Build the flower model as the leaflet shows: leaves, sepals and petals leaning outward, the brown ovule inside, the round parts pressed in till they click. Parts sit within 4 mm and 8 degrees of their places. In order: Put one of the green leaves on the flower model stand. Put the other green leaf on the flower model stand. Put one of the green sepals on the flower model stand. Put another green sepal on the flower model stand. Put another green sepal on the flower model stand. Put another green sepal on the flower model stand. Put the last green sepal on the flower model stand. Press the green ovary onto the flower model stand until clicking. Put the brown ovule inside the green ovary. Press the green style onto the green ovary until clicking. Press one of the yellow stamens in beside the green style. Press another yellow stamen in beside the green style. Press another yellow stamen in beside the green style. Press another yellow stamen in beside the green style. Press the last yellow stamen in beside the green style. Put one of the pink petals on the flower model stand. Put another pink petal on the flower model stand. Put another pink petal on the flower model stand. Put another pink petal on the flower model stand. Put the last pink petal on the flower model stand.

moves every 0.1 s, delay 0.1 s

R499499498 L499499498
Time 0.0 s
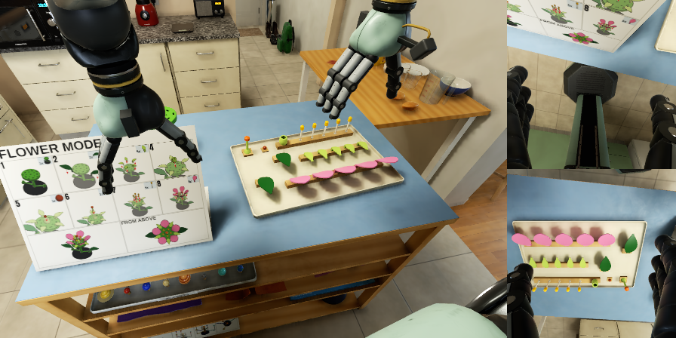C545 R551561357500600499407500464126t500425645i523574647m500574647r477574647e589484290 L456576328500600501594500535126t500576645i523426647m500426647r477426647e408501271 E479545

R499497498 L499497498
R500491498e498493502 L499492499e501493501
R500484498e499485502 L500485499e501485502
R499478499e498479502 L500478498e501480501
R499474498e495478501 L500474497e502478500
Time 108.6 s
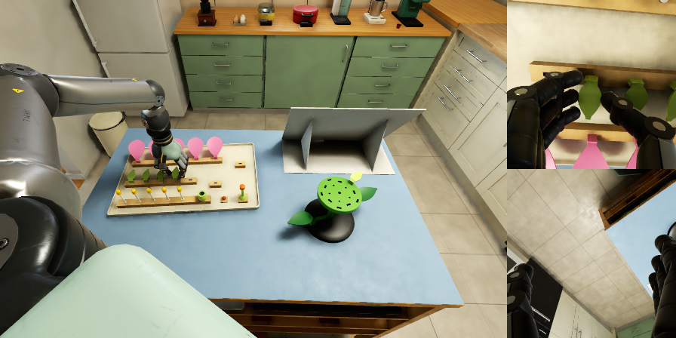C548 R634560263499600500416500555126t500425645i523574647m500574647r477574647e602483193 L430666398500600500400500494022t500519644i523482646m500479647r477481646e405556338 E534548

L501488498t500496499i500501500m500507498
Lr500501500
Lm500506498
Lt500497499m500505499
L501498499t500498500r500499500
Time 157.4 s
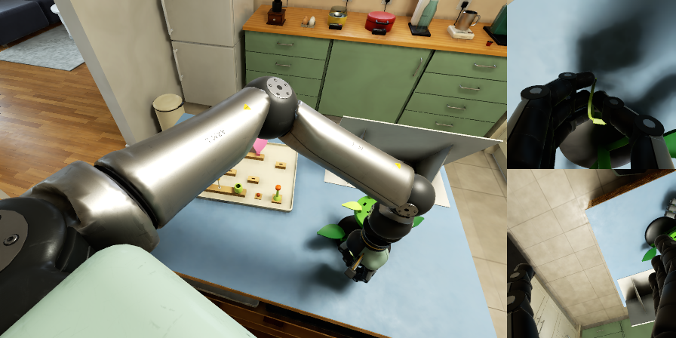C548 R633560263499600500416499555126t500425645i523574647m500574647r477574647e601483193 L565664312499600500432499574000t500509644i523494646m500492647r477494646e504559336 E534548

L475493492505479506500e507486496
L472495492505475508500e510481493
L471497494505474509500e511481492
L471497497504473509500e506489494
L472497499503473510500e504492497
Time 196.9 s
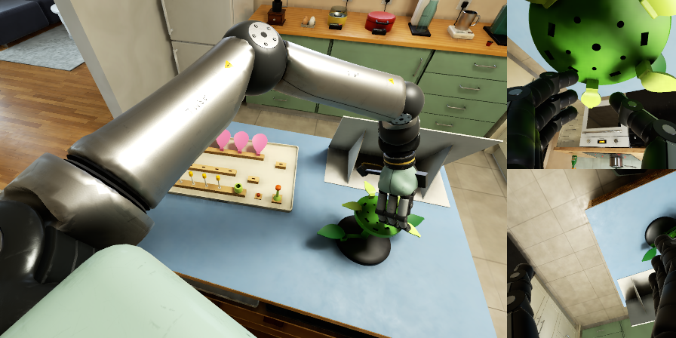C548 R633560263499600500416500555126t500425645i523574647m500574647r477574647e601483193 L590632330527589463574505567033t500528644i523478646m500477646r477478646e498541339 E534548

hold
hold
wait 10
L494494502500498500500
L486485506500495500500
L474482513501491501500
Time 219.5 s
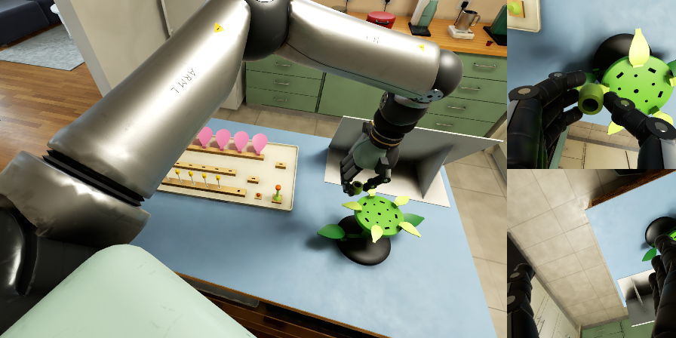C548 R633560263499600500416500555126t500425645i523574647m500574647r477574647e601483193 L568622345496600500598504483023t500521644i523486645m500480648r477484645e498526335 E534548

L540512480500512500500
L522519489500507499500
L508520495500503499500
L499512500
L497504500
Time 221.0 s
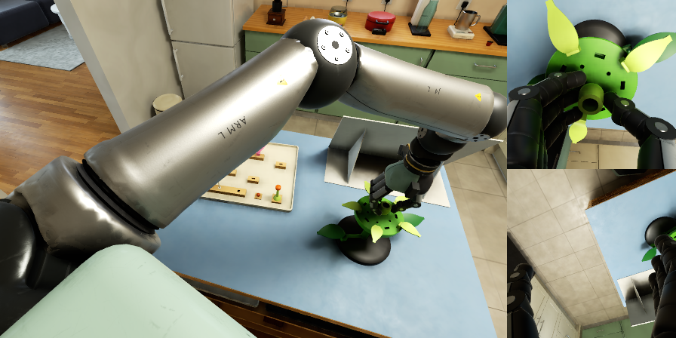C548 R633560263499600500416500555126t500425645i523574647m500574647r477574647e601483193 L583632338495600501595505469023t500521644i523486645m500480648r477484645e516536322 E534548

L498502499
L498503499
hold
hold
hold
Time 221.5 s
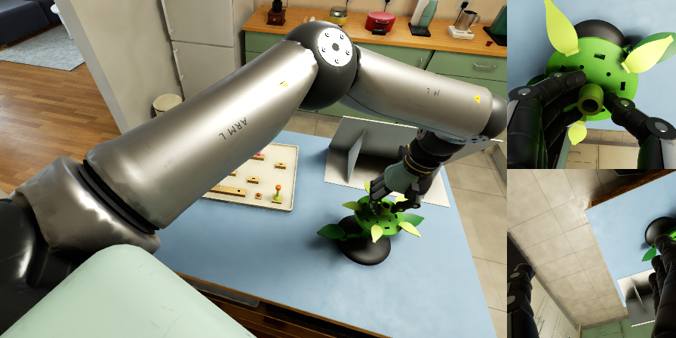C548 R633560263499600500416500555126t500425645i523574647m500574647r477574647e601483193 L584633338495600501595505469023t500521644i523486645m500480648r477484645e517536322 E534548

L498499500
L497497500
L497494499
L498492499
L498494499
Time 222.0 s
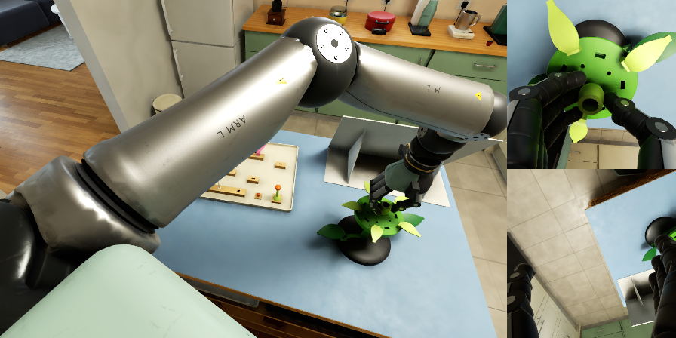C548 R633560263499600500416499555126t500425645i523574647m500574647r477574647e601483193 L583631338495600501595505469023t500521644i523486645m500480648r477484645e516535322 E534548

L498497499i500501500m500510496r500501500
hold
hold
hold
hold
L497499500
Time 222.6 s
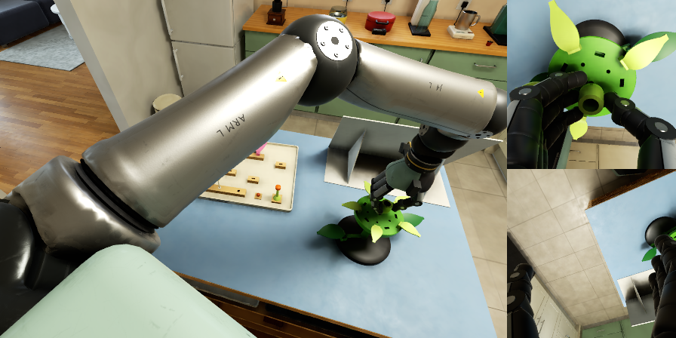C548 R633560263499600500416500555126t500425645i523574647m500574647r477574647e601483193 L583630338495600501595505469023t500521645i523486645m500480647r477485645e516535322 E534548

hold
L497499500
hold
hold
hold
L498501499
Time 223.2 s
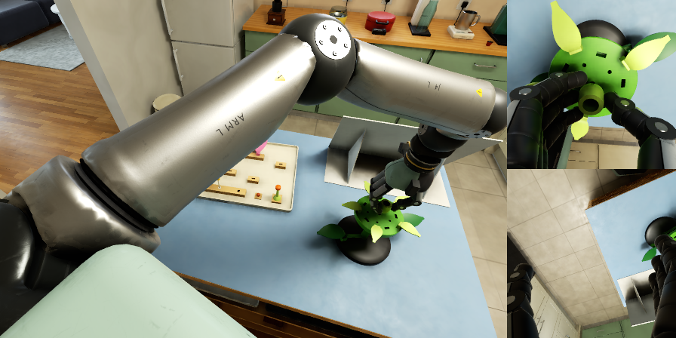C548 R633560263499600500416500555126t500425645i523574647m500574647r477574647e601483193 L583630338495600501595505469023t500521645i523486645m500480647r477485645e516535323 E534548

L498504499
L498504500
L498503500
L498502499
L498502499
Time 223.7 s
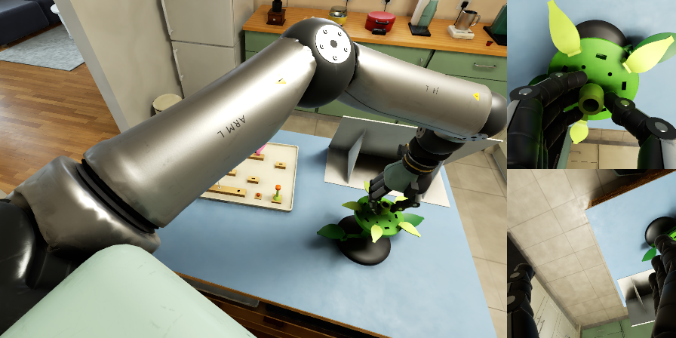C548 R633560263499600500416500555126t500425645i523574647m500574647r477574647e601483193 L583632338495600501595505469023t500521645i523486645m500480647r477485645e516536323 E534548

L498502500
L498502500
L498501499
hold
hold
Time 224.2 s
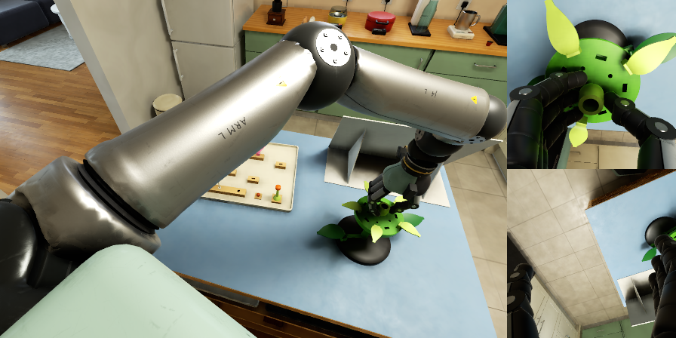C548 R633560263499600500416500555126t500425645i523574647m500574647r477574647e601483193 L583633338495600501595505469023t500521645i523486645m500480647r477485645e516537323 E534548

hold
L497503500t500487496i500504499m500514496r500504499
L497506500t500476490i500509497m500519493r500509497
L498507500t500471486i500512495m500523491r500512495
L498505500t500475488i500508496r500508496
Lt500480491i500503499m500523492r500503499
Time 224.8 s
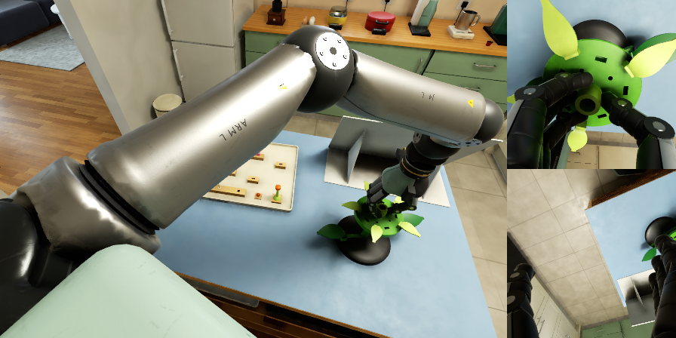C548 R633560263499600500416499555126t500425645i523574647m500574647r477574647e601483193 L583635338496600501595504469021t500517643i523494643m500478648r477492643e516538323 E534548

L496503500t500484494i500499502m500523493r500498502
Lt500486495i500497502m500522493r500496503
Lt500487495i500497501m500521493r500496502
Lt500491497i500496501m500518494r500495501
L496501500t500495499i500494502m500516496r500495502
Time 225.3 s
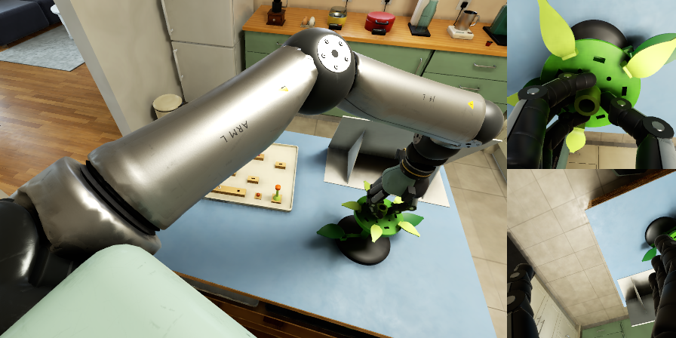C548 R633560263499600500416500555126t500425645i523574647m500574647r477574647e601483193 L583636338496600501595504469022t500517644i523495643m500477648r477493644e517538323 E534548

L496498500t500497499i500494502m500514496r500495501
L496497500t500498500i500495502m500512497r500496502
L497496500t500497499i500496501m500510497r500497501
Lt500497499i500497501m500509498r500497501
Lm500508498
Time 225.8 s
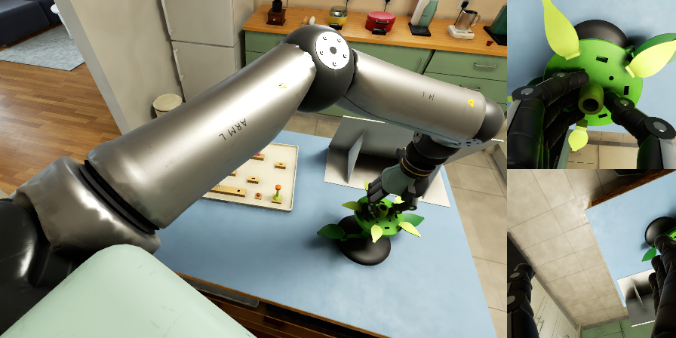C548 R633560263499600500416500555126t500425645i523574647m500574647r477574647e601483193 L583635338495600500595505469024t500521645i523488645m500480647r477486646e516537323 E534548

Lm500507498
Lt500497499
Lm500505498
Lt500499500m500502500
Lt500501500m500499500
Li500499500r500499500
Lt500501500i500498500m500499500
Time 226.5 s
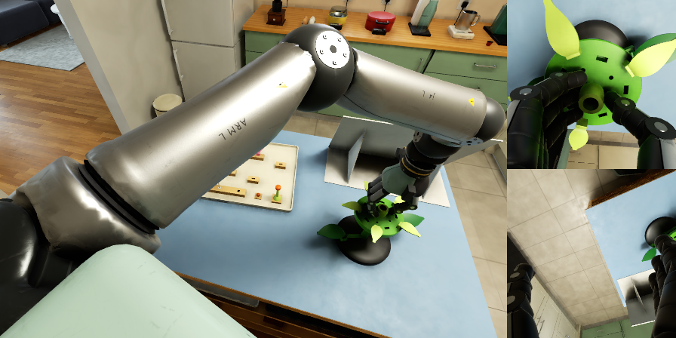C548 R633560263499600500416500555126t500425645i523574647m500574647r477574647e601483193 L583634338495600501595505469026t500523646i523486646m500479648r477484646e516537323 E534548

Lt500501500i500498500r500498500
Lt500503500i500496500m500497500r500496500
Lt500506499i500491500m500494499r500492500
Lt500506500i500490501m500494499r500491501
L498499499t500504500i500492501m500496499
Lr500496500
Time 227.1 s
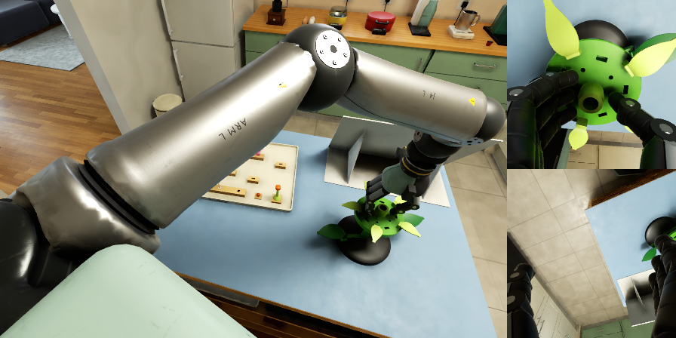C548 R633560263499600500416499555126t500425645i523574647m500574647r477574647e601483193 L583634338495600501595505469038t500528645i523476646m500473647r477476647e516537323 E534548

Li500497500
L498497500
L496486500m500501500r500499500
L491475503500499500500
L473477513500494500500
L454487522500490499500t500497499i500502500m500502499r500501500
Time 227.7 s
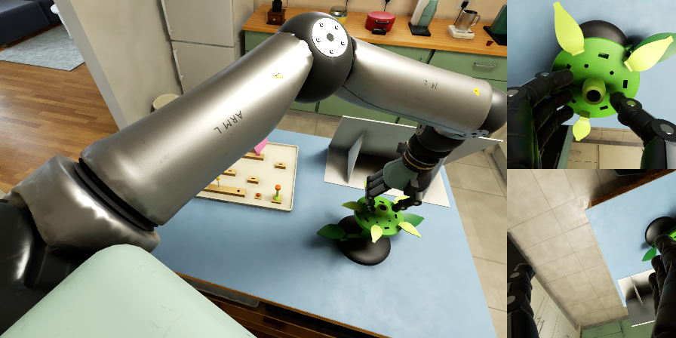C548 R633560263499600500416499555126t500425645i523574647m500574647r477574647e600483193 L581629339495600501595505469039t500529645i523472647m500472647r477473646e514533324 E534548

L442497528500488499500t500494499i500505500m500506499r500505500
L439505530499487499500m500505500
L440510530499486499500t500495500i500505500m500504500r500505500
L441513528500486500500t500499500i500501500m500499500r500501500
L442516527500487500500t500499500i500501500m500501500
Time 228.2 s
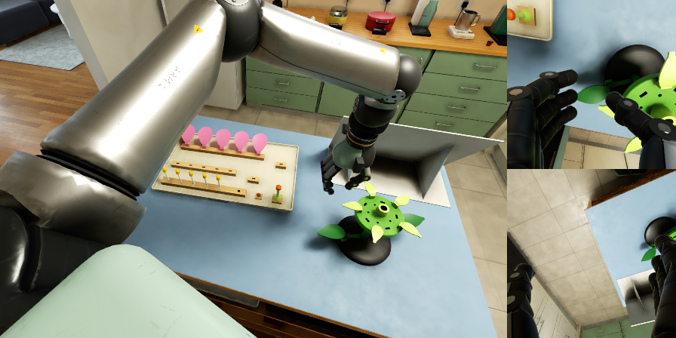C548 R633559263499600500416500555126t500425645i523574647m500574647r477574647e601483193 L554628353498600500600502492029t500524645i523477647m500478647r477478646e487530342 E534548

L442518527500487499500t500498500i500502500m500502500r500502500
L442522528500487499500t500499500i500501500m500501500r500501500
L445526528501488499500
L447532526501489500500
L451537523500489500500t500499500m500501500
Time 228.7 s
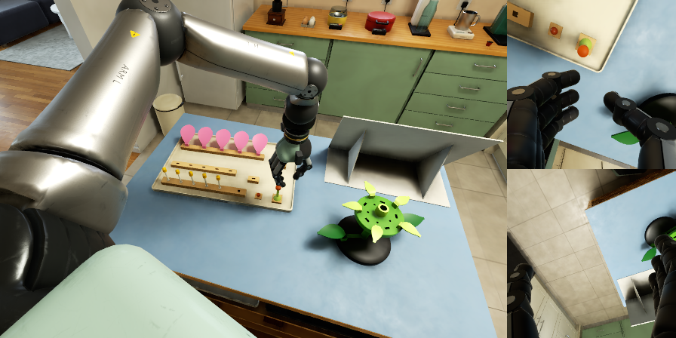C548 R633559263499600500416499555126t500425645i523574647m500574647r477574647e601483193 L523639369499600500599501516026t500523645i523479647m500479646r477479646e459536351 E534548

L462540518500491500500
L473541513501494500500i500501500
L485535507501497499500r500501500
L492527502r500501500
L497514500501499500500
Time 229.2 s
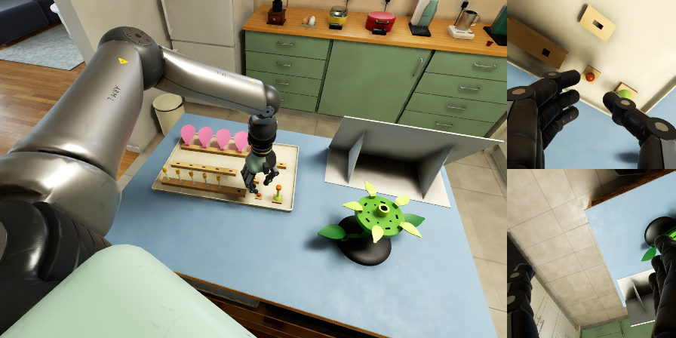C548 R634559263499600500416500555126t500425645i523574647m500574647r477574647e601483193 L505661378500600499595500530024t500522645i523480646m500479646r477479646e448549352 E534548

hold
hold
hold
hold
hold
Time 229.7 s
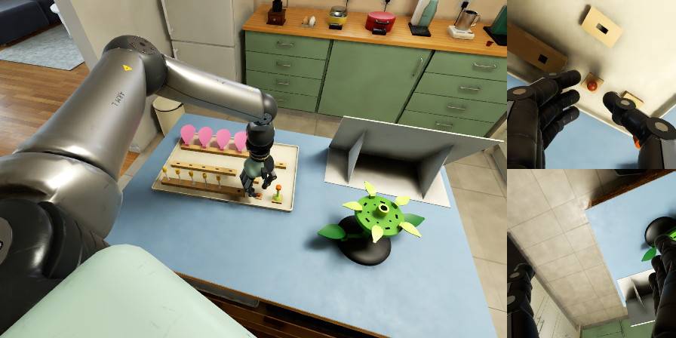C548 R633559263499600500416500555126t500425645i523574647m500574647r477574647e601483193 L505664379500600500595500531024t500522645i523480646m500479646r477480646e448551353 E534548

L501499499
hold
hold
hold
L500505498
L500512499
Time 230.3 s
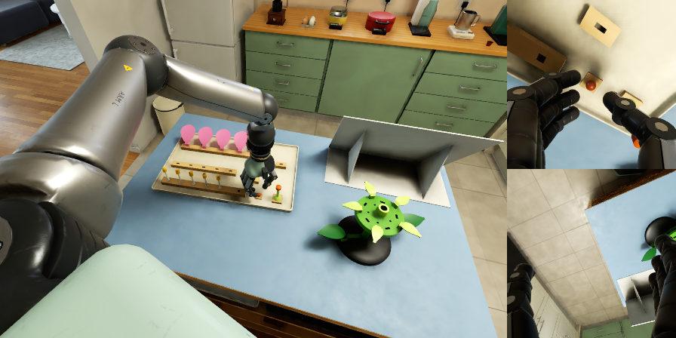C548 R633559263499600500416500555126t500425645i523574647m500574647r477574647e601483193 L505664379500600500595500531024t500522645i523480646m500479646r477480646e449551353 E534548

L500514499
L500512499
L499509499
L499505499
L500502499
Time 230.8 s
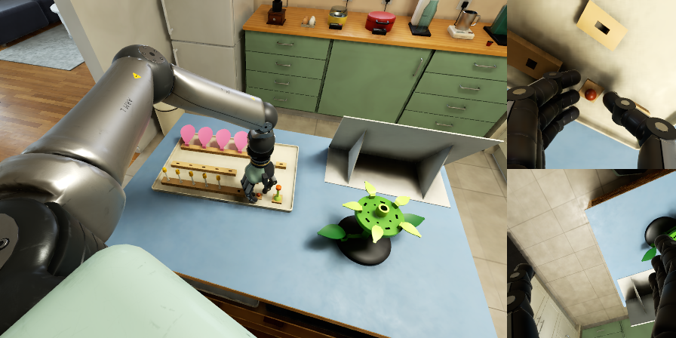C548 R633560263499600500416500555126t500425645i523574647m500574647r477574647e601483193 L505671378500600500595500531024t500522645i523480646m500479646r477480646e451555353 E534548

hold
hold
Lt500499500i500501500m500501500r500501500
Lt500496500i500505500m500505500r500504500
hold
Lt500496500i500505500m500505500r500504500
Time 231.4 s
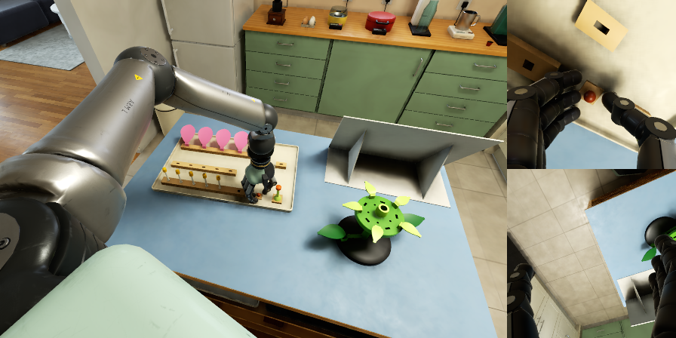C548 R633559263499600500416500555126t500425645i523574647m500574647r477574647e601483193 L505672379500600500595500531020t500520645i523482647m500482646r477482646e451555353 E534548

Lt500496500i500505500m500505500r500504500
Lt500496500i500505500m500505500r500504500
Lt500496500i500503500m500499500r500504500
Lt500499500i500500499m500501500r500499500
Lt500497498i500501499m500502499r500500499
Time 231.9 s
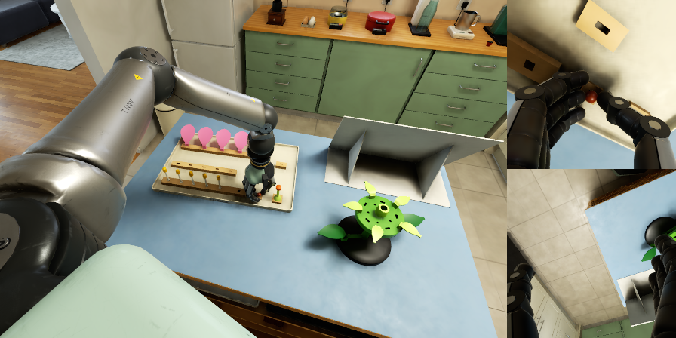C548 R633559263499600500416500555126t500425645i523574647m500574647r477574647e601483193 L505672379500600500595500531011t500515645i523489647m500485647r477487646e451555353 E534548

hold
L499499499t500496499i500502500m500504499r500502500
L499498499r500502500
L499497499m500504499
L499495499m500505499
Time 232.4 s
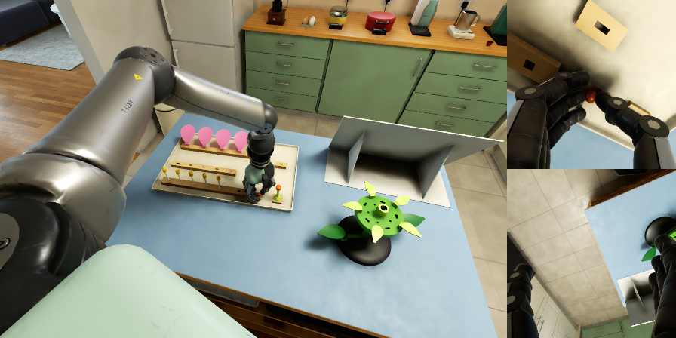C548 R633559263499600500416500555126t500425645i523574647m500574647r477574647e601483193 L505671379500600500595500531009t500513644i523490646m500486647r477488646e451555353 E534548

L499493499i500501500r500501500
L500490499
L500488499t500497499i500501500m500505498
L499492500r500501500
L499497499
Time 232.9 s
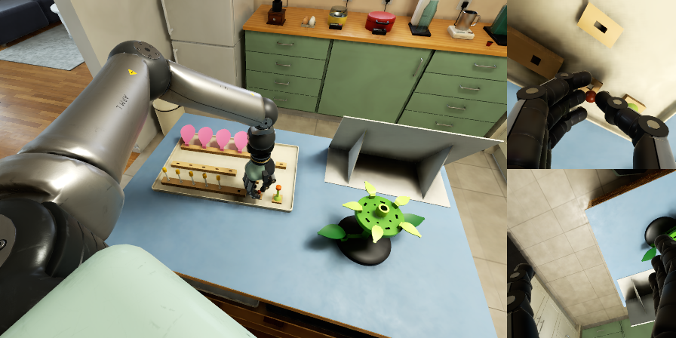C548 R633559263499600500416500555126t500425645i523574647m500574647r477574647e601483193 L505667379500600500595500531009t500513644i523491646m500486647r477489646e450553353 E534548

hold
hold
L501485499500501500500
L504470497
L514458492500503500500
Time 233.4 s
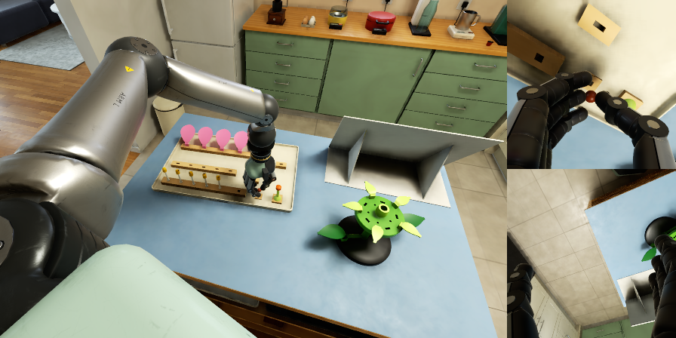C548 R633559263499600500416500555126t500425645i523574647m500574647r477574647e601483192 L506663378500600500595500530009t500513644i523491646m500486647r477490646e449551352 E534548

L525455486500505500500
L537456480500507500500
L545461476500508500500
L550468473499509501500
L552473472499510501500
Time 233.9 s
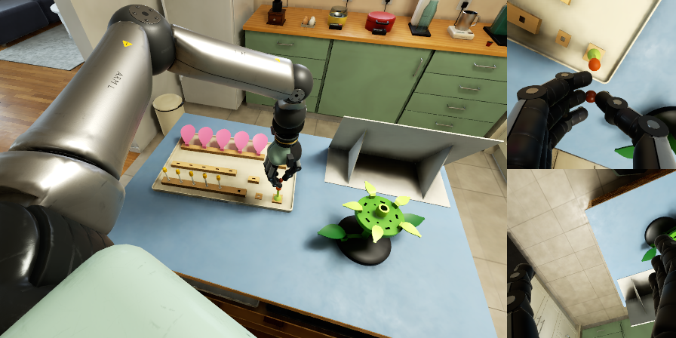C548 R633559263499600500416500555126t500425645i523574647m500574647r477574647e601483193 L524641369500600501598500518009t500513644i523491646m500486647r477490646e456540352 E534548

L554476472500511500500e549485489
L554479471500511499500
L555482469500511499500
L555484470500510500500
L556486470500511500500
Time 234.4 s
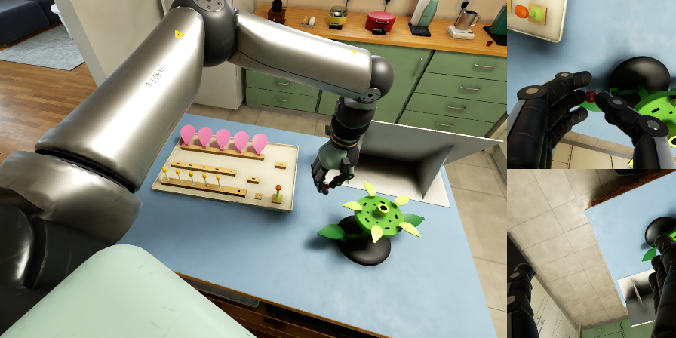C548 R633560263499600500416500555126t500425645i523574647m500574647r477574647e601483193 L554630353500600500600500498009t500513644i523491646m500486647r477490646e481533346 E534548

L554488471500511499500
L548491474500510499500
L540495478500508499500
L528502483500506499500
L516508490
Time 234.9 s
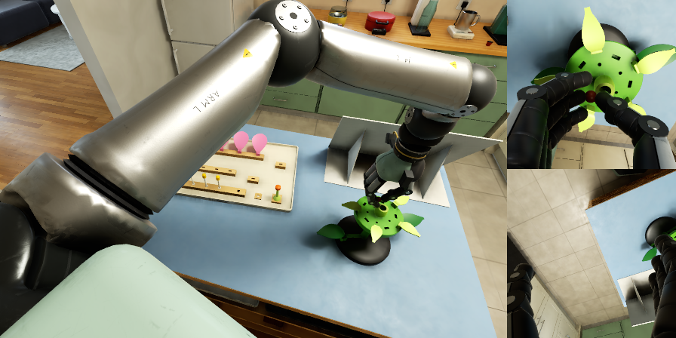C548 R633560263499600500416500555126t500425645i523574647m500574647r477574647e601483193 L580625339500600500598500480009t500513644i523491646m500486647r477490646e507533331 E534548

L506506496500501500500
hold
hold
hold
hold
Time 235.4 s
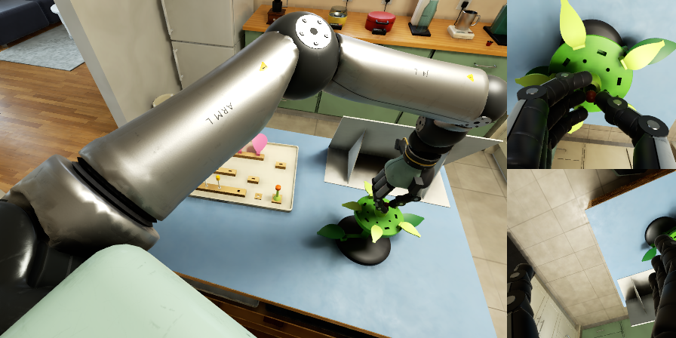C548 R633560263499600500416500555126t500425645i523574647m500574647r477574647e601483193 L583628338500600500598500479009t500513644i523491646m500486647r477490646e512535326 E534548

hold
L497500500
hold
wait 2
L498501500
L498503500
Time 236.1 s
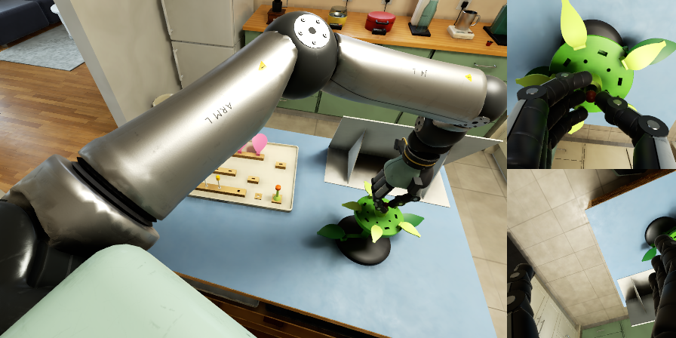C548 R633560263499600500416500555126t500425645i523574647m500574647r477574647e601483193 L583628338500600500598500479009t500513644i523491646m500486647r477490646e512535327 E534548

L498503499
L498503499
hold
L498500500t500498499
Lt500499500m500501500
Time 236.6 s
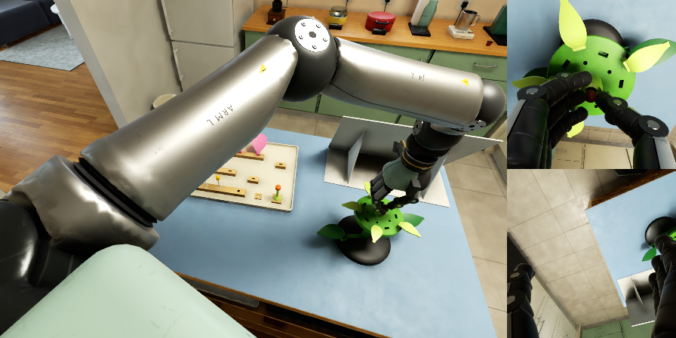C548 R633560263499600500416500555126t500425645i523574647m500574647r477574647e601483193 L583630338500600500598500479009t500513644i523491646m500486647r477490646e512536327 E534548

Lt500501500m500499500
Li500499500r500499500
Lt500501500i500498500m500499500r500498500
Lt500501500m500499500
Lt500503500i500496500m500497500r500496500
